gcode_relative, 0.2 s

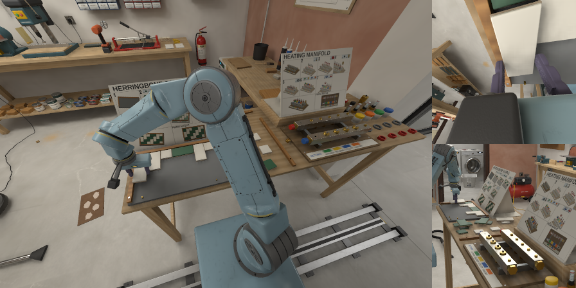R 382 402 50, 1 14 -99, 0 -99 -14, 48. Base. Head -15 47. Camera 17 165 534, 66 -17 -73, -25 -97 0

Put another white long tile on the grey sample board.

G91 G1 X-1.1 Y0.4 Z-3.3 A0.0 B0.0 C0.0 S38.2
